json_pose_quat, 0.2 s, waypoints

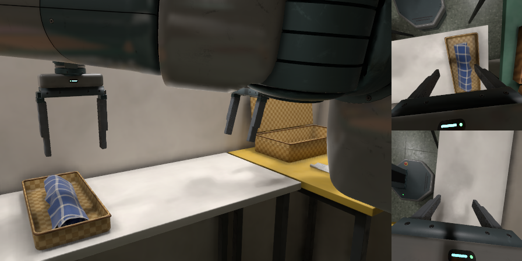R 594 -122 150, 0 26 -97, 100 -2 0, 100. L 612 346 171, 0 0 -100, -1 100 0, 110. Base. Camera -124 472 363, 83 -51 -21, -52 -85 0
{"right": {"position": [0.594, -0.122, 0.150], "rotation": [0.092, -0.706, -0.696, -0.093], "gripper": 0.100}, "left": {"position": [0.612, 0.346, 0.171], "rotation": [0.001, -0.007, 1.000, 0.002], "gripper": 0.110}, "base": [0.000, 0.000, 0.000]}

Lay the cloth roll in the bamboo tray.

{"done": true}
